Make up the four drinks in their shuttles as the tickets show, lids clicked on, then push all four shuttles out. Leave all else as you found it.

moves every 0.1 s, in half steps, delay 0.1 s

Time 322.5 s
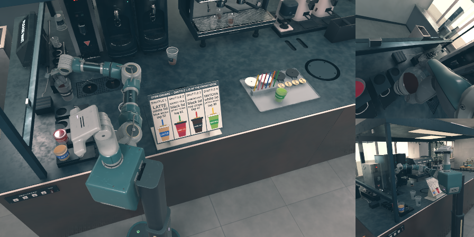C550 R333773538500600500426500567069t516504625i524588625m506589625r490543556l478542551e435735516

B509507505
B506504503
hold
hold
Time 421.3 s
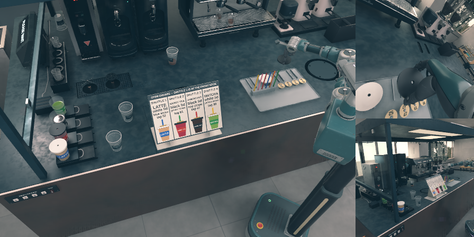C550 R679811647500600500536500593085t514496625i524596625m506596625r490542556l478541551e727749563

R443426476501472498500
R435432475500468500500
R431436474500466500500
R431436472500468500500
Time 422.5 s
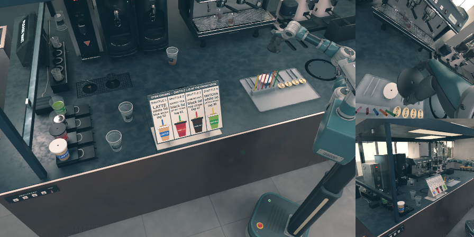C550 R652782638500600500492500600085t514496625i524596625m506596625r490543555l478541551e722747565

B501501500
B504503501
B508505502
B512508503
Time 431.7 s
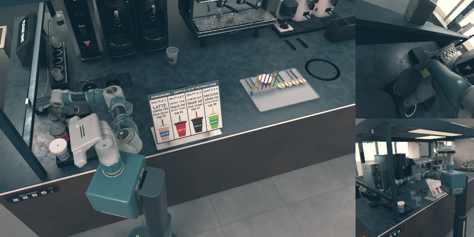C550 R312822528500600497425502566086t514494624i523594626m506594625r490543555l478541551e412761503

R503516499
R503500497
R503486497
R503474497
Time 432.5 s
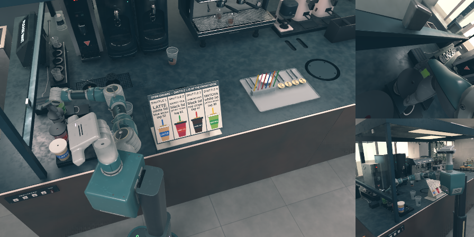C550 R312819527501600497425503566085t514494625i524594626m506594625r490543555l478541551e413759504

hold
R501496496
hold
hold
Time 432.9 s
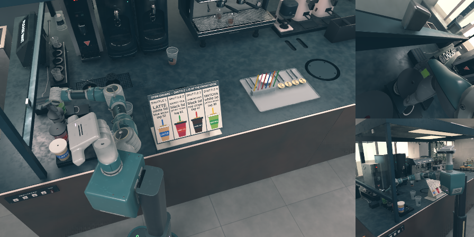C550 R312819528501600497425503566085t514494625i524594626m506594625r490543555l478541551e413759504

hold
hold
hold
hold
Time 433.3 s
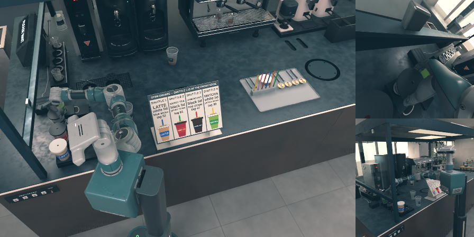C550 R312819528501600497425503566085t514494625i524594626m506594625r490543555l478541551e413759504

hold
hold
hold
R503510497
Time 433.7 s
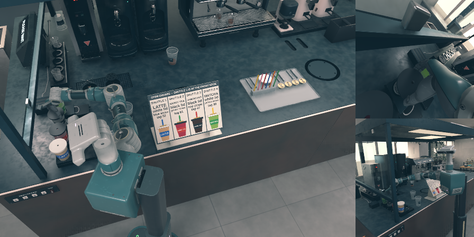C550 R312819528501600497425503566085t514494625i524594626m506594625r490543555l478541551e413759504

R503520497e494502498
R503514497
R501500496
hold
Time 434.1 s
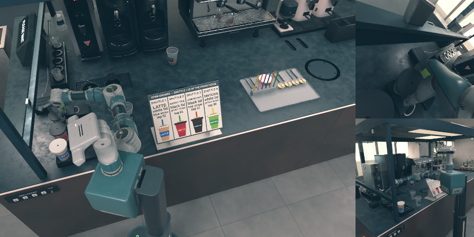C550 R312822528501600497425502566085t514494625i524594626m506594625r490543555l478541551e413759504

hold
Rt501529502i499486501m500487499
Rt500499500i500499500m500499500
Ri500501500m500501500
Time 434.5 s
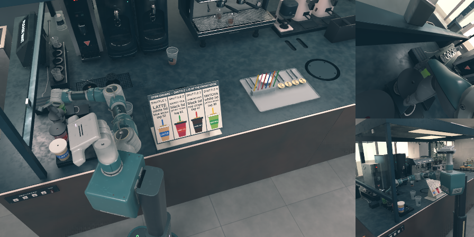C550 R312822528501600498425502566086t514494625i524595626m506595625r490543555l478541551e413759504

Rt500499500i500502500m500501500
Rt501500500i500502500m500502500
Rt500499500i500502500m500502500
Rt501497499i500507499m500511500r500498504l500500502
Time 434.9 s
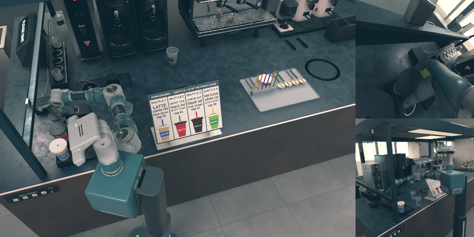C550 R312822528501600497425503566092t514491624i524598625m505598625r490543555l478541551e413759504

Rm501512500l500499503
Ri500506499r500498507l501498506
R503492499m501501500r500500504
R503468499m500498500r500500503l500500503
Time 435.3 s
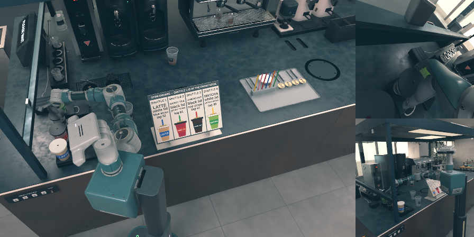C550 R312822528501600497425503566096t515488623i524605624m506609625r490541561l479540555e413759504

R506440500r500500502l500500502
R517416506500506500500r500500502l500500502
R531402515500512500500r500500502l501499502
R545404524502516501500r500500502l500500501
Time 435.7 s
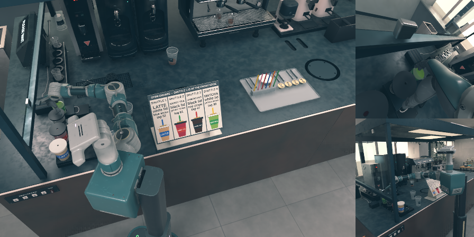C550 R315805530501600497428502569096t515488623i524606624m506607625r490541564l479539559e416754506

R557412532502520501500l500500501
R563418539502524501500r500499501
R565420539503524499500
R565422539501526498500e532474507
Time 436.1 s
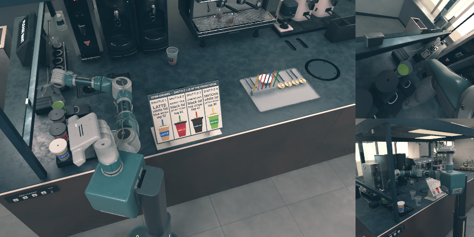C550 R328787539500600499441501580096t515488623i524606624m506607625r490540566l478539560e425749508

R562422536500524500500
R553436531502520501500
R539454522503514499500
R520474509501508498500
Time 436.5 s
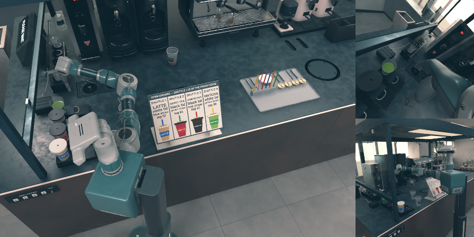C550 R338774546499600500453500588096t515488623i524606624m506607625r490540566l478539560e430746509

R506490500
hold
hold
R503498497
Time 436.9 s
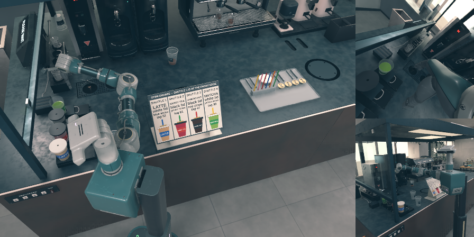C550 R339772547500600500455500589096t515488623i524606624m506607625r490540566l478539560e430745509

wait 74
B499499500
B496497499
B491494498
B486490497
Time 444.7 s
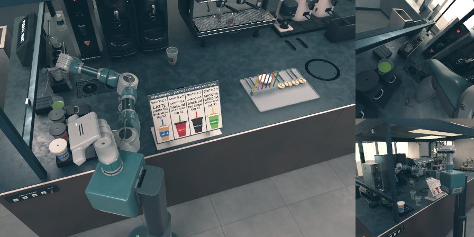C550 R341772548500600500455500589096t515488623i524606624m506607625r490540566l478539560e433745510

B482486495
B477483494
B473480493
B469477493
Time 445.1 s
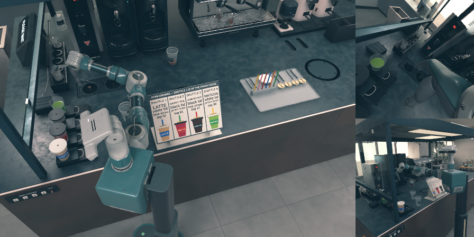C550 R353772553500600500456500590096t515488623i524606624m506607625r490540566l478539560e442745513

B466475492
B462472491
B458469489
B455467488
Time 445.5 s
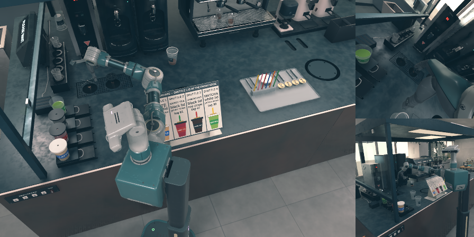C550 R375772563500600500458500591096t515488623i524606624m506607625r490540566l478539560e462745520

B452465488
B449463488
B447461487
B445460486
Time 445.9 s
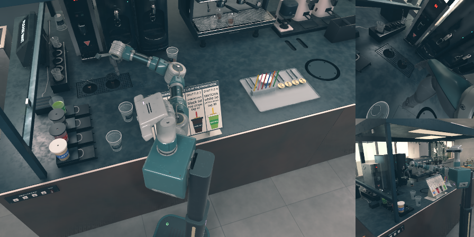C550 R406772576500600500462500592096t515488623i524606624m506607625r490540566l478539560e490745530

B444459486
B442458486
B441457486
B440457486
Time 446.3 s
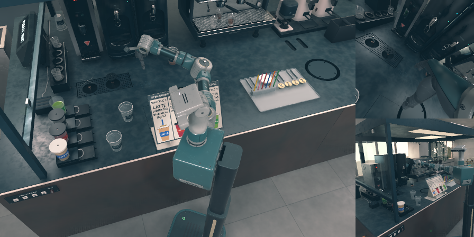C550 R443772589500600500466500594096t515488623i524606624m506607625r490540566l478539560e524745539

B440457485
B440457485
B441457485
B442457486
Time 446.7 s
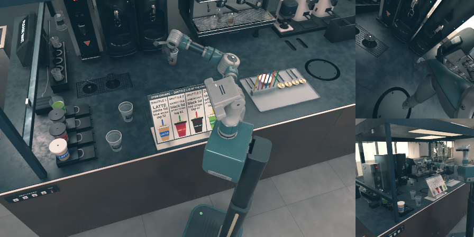C550 R482772602500600500470500595096t515488623i524606624m506607625r490540566l478539560e561745548

B443458486
B444459487
B446461487
B449463487
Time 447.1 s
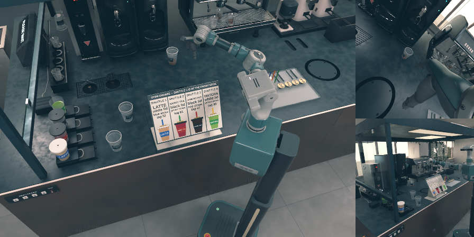C550 R520772612500600500474500597096t515488623i524606624m506607625r490540566l478539560e597745555

B451465488
B454466489
B457468490
B461471490
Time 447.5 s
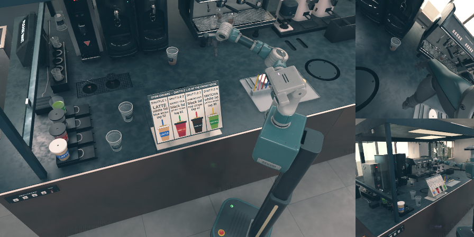C550 R552772619500600500477500597096t515488623i524606624m506607625r490540566l478539560e627745560

B464474491
B468476492
B472479493
B476482494
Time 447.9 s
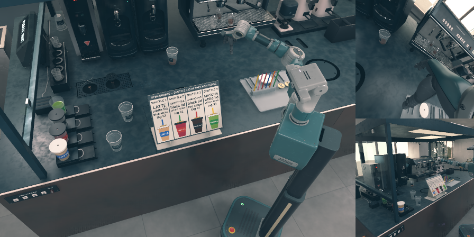C550 R577772624500600500480500598096t515488623i524606624m506607625r490540566l478539560e655745563

B480486495
B485489496
B490492498
B494495499
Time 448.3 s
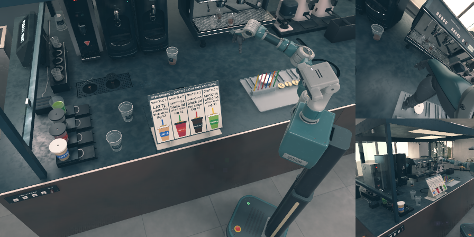C550 R588772626500600500481500598096t515488623i524606624m506607625r490540566l478539560e665745564

hold
hold
hold
hold
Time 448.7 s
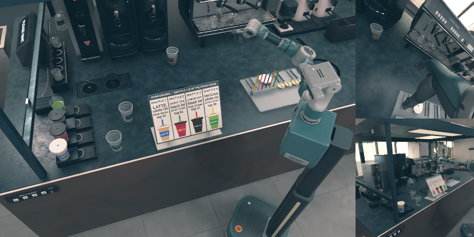C550 R589772626500600500481500598096t515488623i524606624m506607625r490540566l478539560e666745564

hold
hold
hold
hold
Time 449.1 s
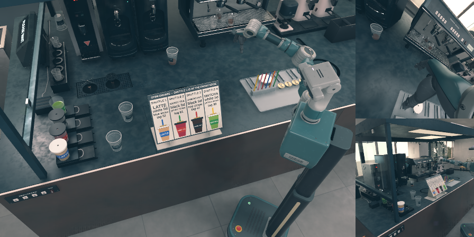C550 R589772626500600500482500598096t515488623i524606624m506607625r490540566l478539560e666745564

hold
R501498496
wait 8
R517506500500510500500t500502501i500498501m500497500
R533516503500520500500t500501500i500499500m500498500
R549524506500528500500
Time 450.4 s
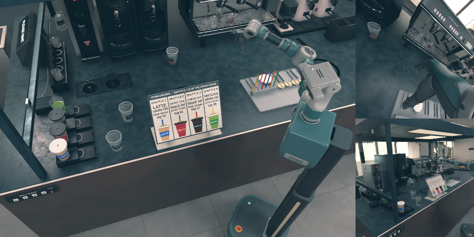C550 R591773627500600500486500599096t515489623i524605624m506605625r490540566l478539560e666745564

R559528508500534500500
R563532509500536500500
R561532508500536500500
R561532508500538500500i500504499
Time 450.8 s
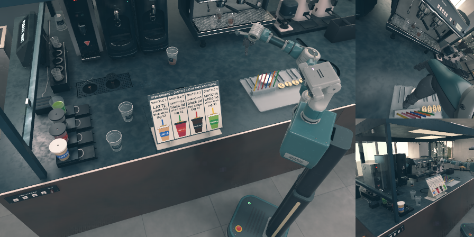C550 R605781630500600500515500599096t515489623i524601626m506605625r490540566l478539560e673747563

R561532508500536500500
R563532509500536500500
R563530509500536500500
R561530508498538499500
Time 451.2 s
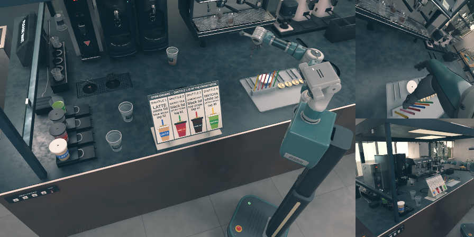C550 R617787632499600500538500592096t515489623i524604625m506605625r490540566l478539560e677748562

R561530508498538499500
R560532510501536498500
R561532508501536498500
R561530508500536500500
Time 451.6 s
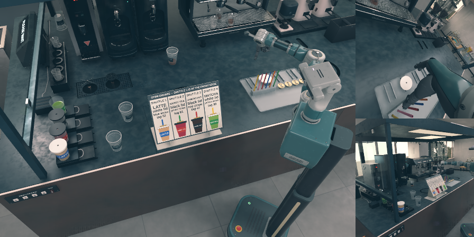C550 R630795635500600500562500578096t515489623i524604625m506605625r490540566l478539560e679748561

R563530509500536500500
R563534509500536500500
R561542508500536500500
R554560508500532500500
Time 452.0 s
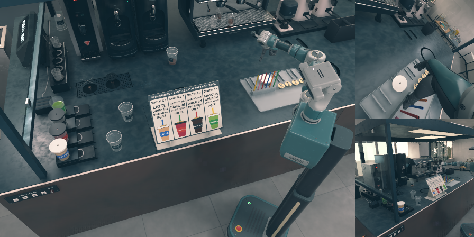C550 R644802638500600500581500558096t515489623i524604625m506605625r490540566l478539560e680749560

R545580505500524500500
R529594502500514500500
R516600501
R511600500e470522508
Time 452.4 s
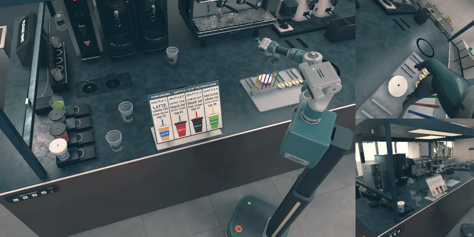C550 R652824640500600500589500545096t515489623i524604625m506605625r490540566l478539560e677754561

R509594499
R507572498
R506554496
R506534496
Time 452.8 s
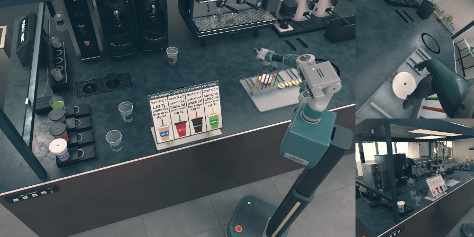C550 R654840640500600500589500545096t515489623i524604625m506605625r490540566l478539560e673757562

R503522497
R501510496
hold
hold
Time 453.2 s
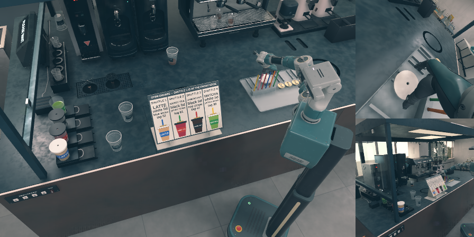C550 R654844640500600500589500545096t515489623i524604625m506605625r490540566l478539560e671760562

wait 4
R499496496
hold
hold
hold
R501512498t500499500i500501499m500501500
R498526499
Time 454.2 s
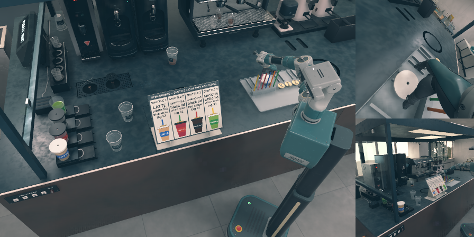C550 R654844640500600500589500545096t515489623i524604625m506605625r490540566l478539560e671759562

R498528499
R501522498m500501500
R501518496
R502512494
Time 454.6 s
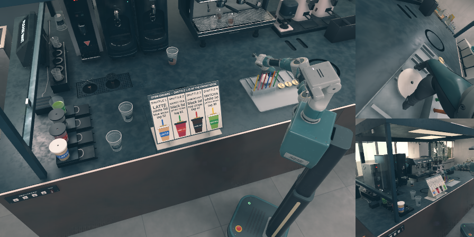C550 R654850641500600500589500546096t514488623i523601626m506606625r490540566l478539560e667763562

R499504496
R499500496
hold
hold
hold
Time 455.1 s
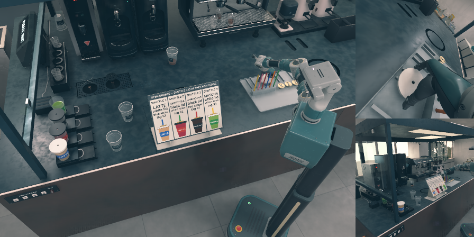C550 R654852641500600500589500546096t515488623i523601626m506606625r490540566l478539560e666764562

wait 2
Rt500508501i500497499m500494500
Rt500514501i500492499m500489500
Rt500514501i500491499m500488500
Rt500503502i500501500m500488500
Rt501507503i500494502m500496501
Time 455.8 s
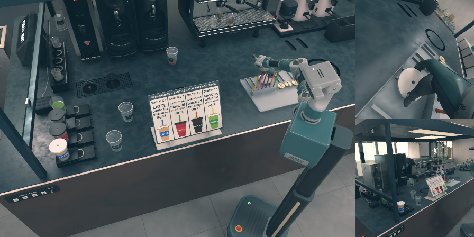C550 R654852640500600500589500546089t514494625i524597624m506598625r490540566l478539560e666764562

Rt501529503i499483502m500487500r500500498l500500498
Rt502551499i499474500m500479498r500500497l501500497
Rt502557496i498473499m500475497
R501488496i498473499m500475497r500500497l501501497
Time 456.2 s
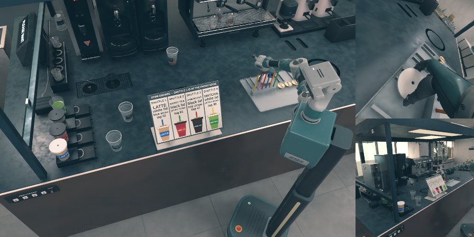C550 R654852640500600500589500546086t515494625i524595626m506596625r490540564l479539558e666764562

R501468496i498472499r500500497
R498448495t504538487i499478497m500481496l500500498
R503424497501500498500t505537477i498464490m499472492r500500497l500500498
R504406495t503519487i498472493m499478495l500500498
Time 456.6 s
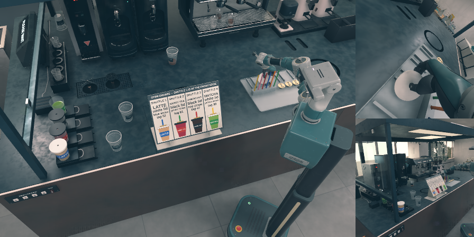C550 R653845640499600500589501545016t516541623i522572625m506571622r490540561l479540555e669761562

R504394495t500502498i499483497m500489500r500501497l500501498
R500390494501498498500t499495502i500496500m501499502r500501497l500501498
R493388491500494500500t498491503i501501500m501504502l500501498
R481396489500486500500t498493503i501501501m500501501r499501498l500501498
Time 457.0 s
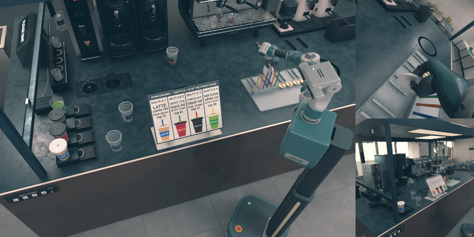C550 R654824640500600501589500546000t516542620i523556624m506557622r491541558l479541552e677753561

R467406486500474500500i500499501m500500502
R455422482500466500500t500488503i501508502m500508503r500499510l501498508
R452440481501464498500t500487502i500513501m500512502
R461462484501470498500t500484501i500518501m500517501
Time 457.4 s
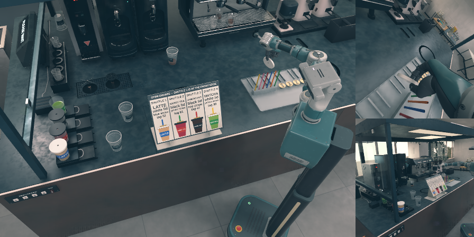C550 R647804638500600500580500560010t515534623i523558625m506560624r490541558l479541552e683749559

R480482491500484500500t500484500i500518500m500517500r500500502l500500502
Rt500485500i500515500m500514500l500500501
Rm500509500
R501498496
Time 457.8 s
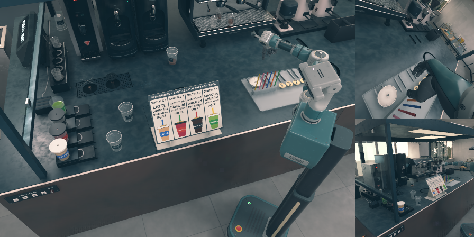C550 R641799637501600500571499571051t515514625i524580626m506580625r490540566l479539559e684748559

hold
hold
hold
hold
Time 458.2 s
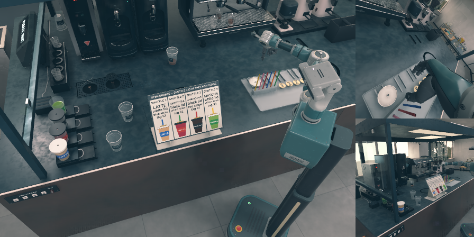C550 R641799637501600500571499571060t515509625i524584626m506584625r490540566l479539560e684748559

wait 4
R496506492500508500500t500498500i500503500m500503500
R489514488500518500500t500492500i500508500m500508500
R484524486501528498500t500487500i500514500m500513500
R482536485501532498500t500484499i500515500m500516500
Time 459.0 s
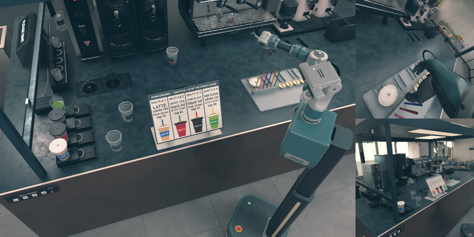C550 R640801635501600500577499564070t515505625i524589626m506589626r490540566l479539560e680749561

R480558485500530500500t500486498m500515500
R484578486500526500500i500508498
R491590489500516500500
R494596492i500503499
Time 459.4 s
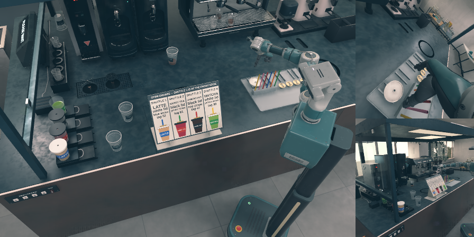C550 R636813633501600501588499548096t515489623i524603625m506605626r490540566l479539560e673753562

R498596495
R498590495
R498572495
R499552496
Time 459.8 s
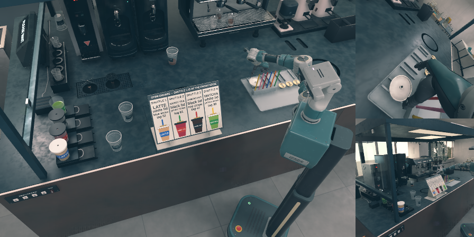C550 R635836632501600500589499546096t515488623i524605624m506607626r490540566l479539560e667761563

R499532496
R499520496
R501510496
Re490498503
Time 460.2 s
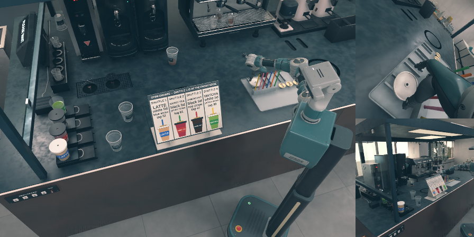C550 R635843632501600500589499546096t515488623i524606624m506607626r490540566l479539560e665763563

hold
hold
hold
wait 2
R499512496
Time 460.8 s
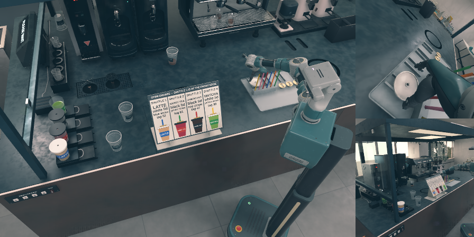C550 R635844632501600500589499546096t515488623i524606624m506607626r490540566l479539560e665763563

R496526492502502501500
R496532494
R499528496
R501520496
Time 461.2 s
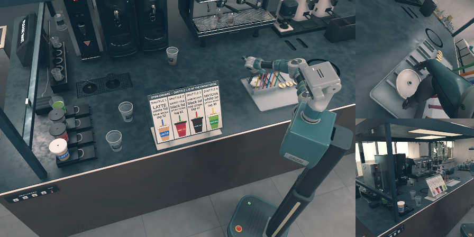C550 R634848632501600501589499545096t515488623i524606624m506607626r490540566l479539560e663765563

R499514496
hold
R501500496
hold
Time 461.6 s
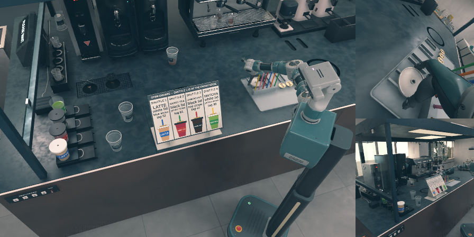C550 R634852632501600501589499545096t515488623i524606624m506607626r490540566l479539560e661767562

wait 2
Rt500510502i500494501m500494500
Rt500516502i500489501m500489500
Rt500515501i500488501m500489500
Rt500499500i500497500m500489500
